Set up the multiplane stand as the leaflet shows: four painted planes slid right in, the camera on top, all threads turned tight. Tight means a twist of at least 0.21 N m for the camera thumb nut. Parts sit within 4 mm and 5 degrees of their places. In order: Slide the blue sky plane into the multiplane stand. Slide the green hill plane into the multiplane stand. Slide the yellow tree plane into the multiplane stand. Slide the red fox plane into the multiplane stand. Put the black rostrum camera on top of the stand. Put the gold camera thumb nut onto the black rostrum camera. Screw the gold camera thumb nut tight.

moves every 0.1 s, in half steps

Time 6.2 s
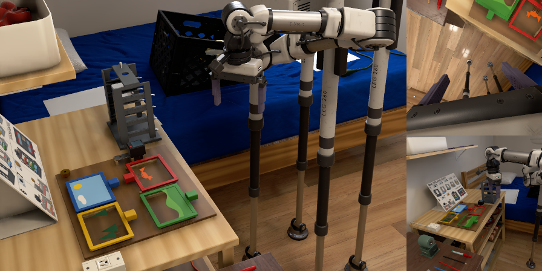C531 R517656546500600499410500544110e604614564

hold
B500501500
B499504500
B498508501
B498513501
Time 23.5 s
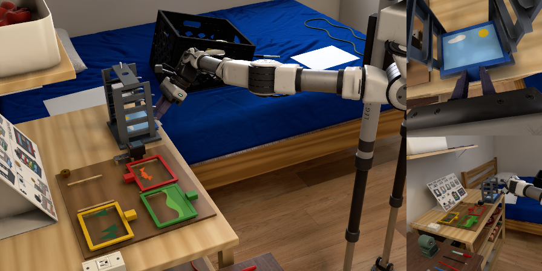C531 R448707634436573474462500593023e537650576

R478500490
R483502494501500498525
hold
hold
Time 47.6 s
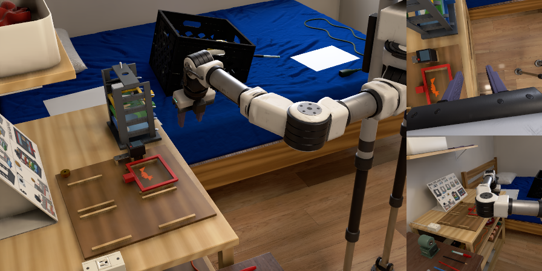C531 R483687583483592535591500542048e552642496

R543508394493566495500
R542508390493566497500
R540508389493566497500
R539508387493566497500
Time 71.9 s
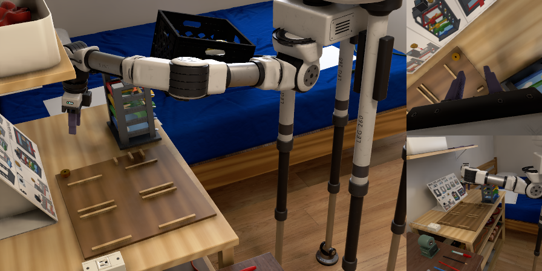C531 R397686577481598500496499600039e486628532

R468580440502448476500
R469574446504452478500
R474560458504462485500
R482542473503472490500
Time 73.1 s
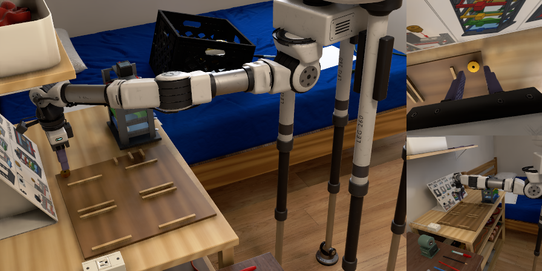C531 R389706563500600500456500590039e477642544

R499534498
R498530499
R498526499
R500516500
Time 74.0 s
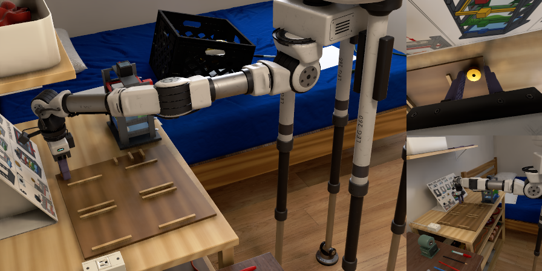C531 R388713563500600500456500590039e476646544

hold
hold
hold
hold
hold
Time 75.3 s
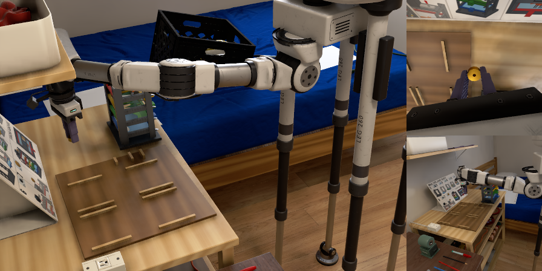C531 R397689578499600500436499577025e480632541

R538430582500466500500
R537428582501466498500
R533424581501466498500
R531424580500466500500
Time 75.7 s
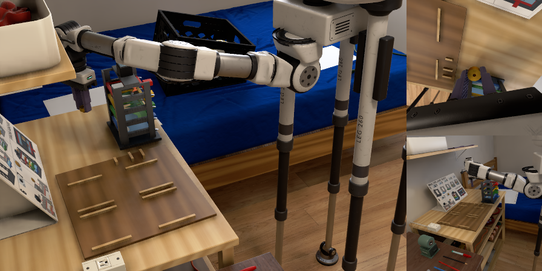C531 R404674595499600501419499558025e481622545

R530424582500466500500
R530424582500466500500
R534428583500466500500
R540436585498464499500e495476542
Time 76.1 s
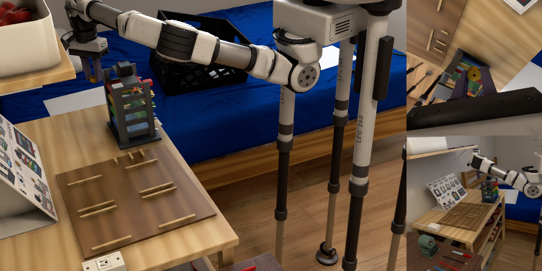C531 R412659613499600501407499536025e481612553

R545446588498464499500e494488538
R551458590500464500500e496484538
R556476587500460500500
R555494581500460500500e497492528
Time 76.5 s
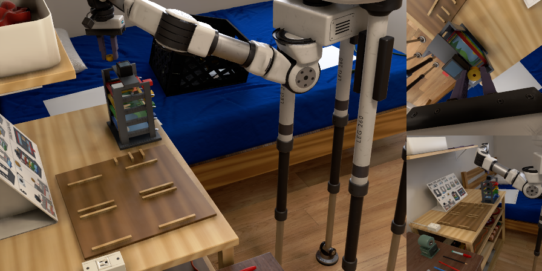C531 R423651631499600500400499509025e480608561

R539510556500464500500e490512516
R523518531500472500500e490516506
R507514512
R503504505
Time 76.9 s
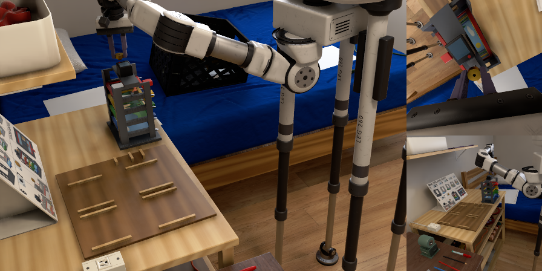C531 R427654638499600500400499493025e479610564

hold
hold
R498500499500498500500
R498504499
R498508499
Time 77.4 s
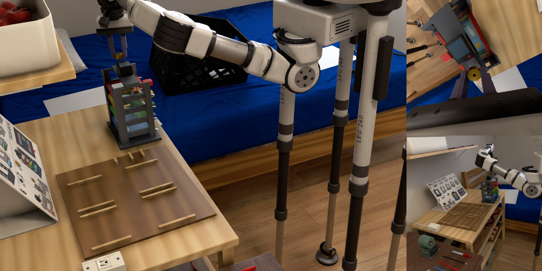C531 R427654638499600500400499492025e479610564

R498510499
R498510499
R500510500
R500510500
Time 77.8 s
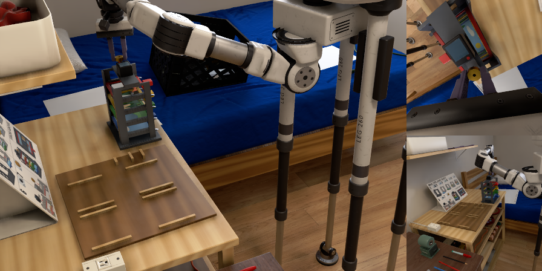C531 R427656638499600500400499492025e478611563

R500510500
R500512500
R500512500
R500510500
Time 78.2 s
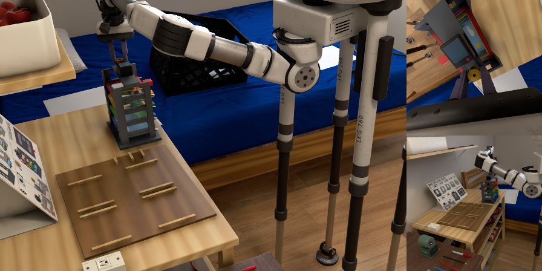C531 R427659638499600500400499492025e478612563

R500510500
R501510498
R500500500
hold
hold
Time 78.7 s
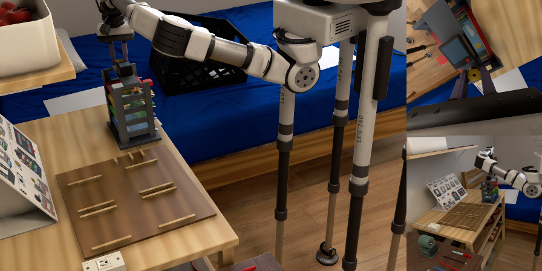C531 R427660638499600500400499492025e478612563

hold
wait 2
R498500499500548500500
R498500499500596500500
R498500499500616500500
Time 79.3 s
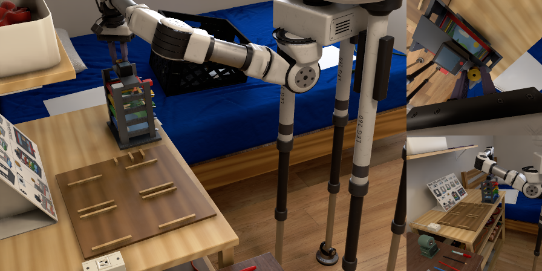C531 R427660638499600500406499535025e477614563

R498500499500616500500
R498500499500618500500
R498500499501618498500
R498500499501618498500
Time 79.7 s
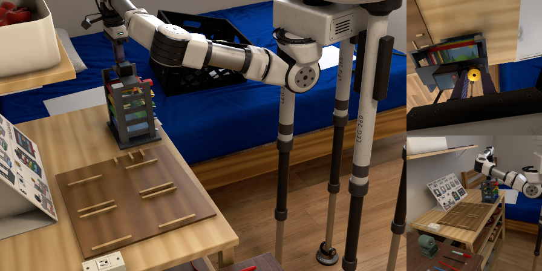C531 R427660638499600501465499594025e476618562

R498500499500618500500
R500500500500618500500
R500500500500618500500
R500500500500618500500
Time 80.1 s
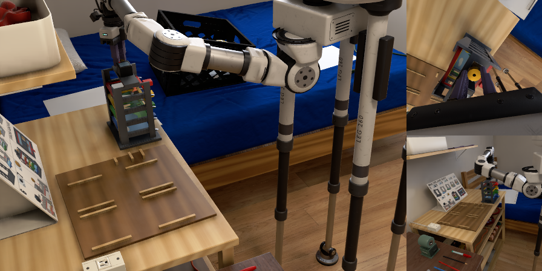C531 R427660638499600500548500588025e474622563

R500500500500618500500e493522502
R500500500501618498500e500502500
R500500500501618498500
R500500500500618500500
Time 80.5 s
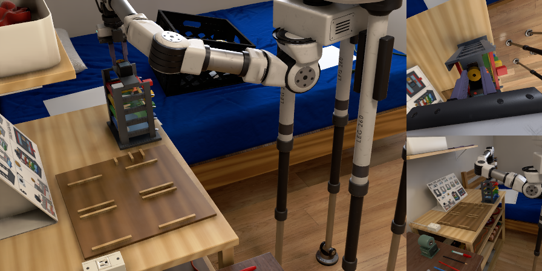C531 R427660638499600500598501521025e474623563

R500500500500618500500
R500500500501618498500e499500502
R501500498501618498500e504486499
R501500498500618500500
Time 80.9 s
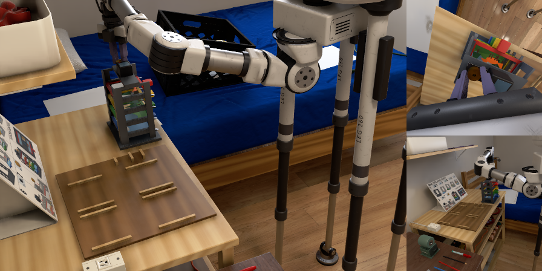C531 R427660638499600501580502440025e474623562

R501500498500618500500
R501500498501618498500
R501500498500612500510e502490501
R500500500500572500506
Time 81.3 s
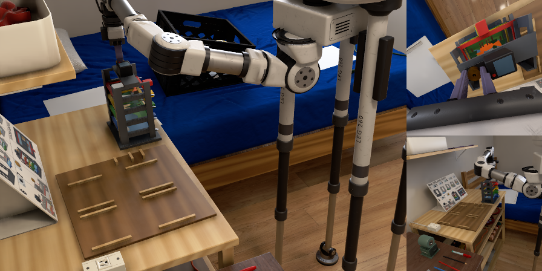C531 R427660638498600501512501401026e474624562

hold
R500500500
hold
hold
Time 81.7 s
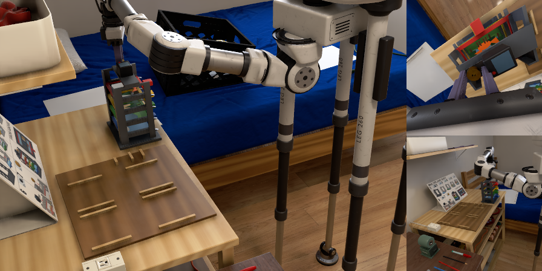C531 R427660638499600501508501400031e474623562

hold
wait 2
R499500502500454500500
R498500501500406500500
R498500501500384500500
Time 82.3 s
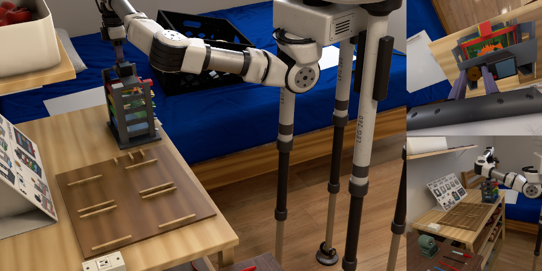C531 R427660638499600501539501408031e475622562

R500500500500382500500
R500500500500382500500
R500500500500382500500
R500500500500382500500e510472503
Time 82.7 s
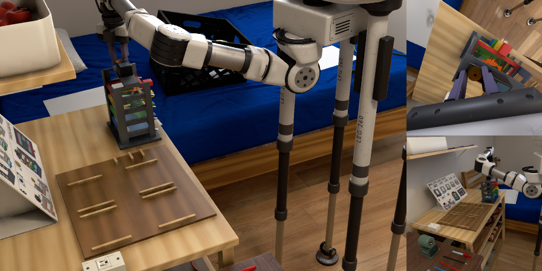C531 R427660638499600501595501469031e476618563

R500500500500382500500
R500498500500382500500
R500500500500382500500
R500500500500382500500e500498500
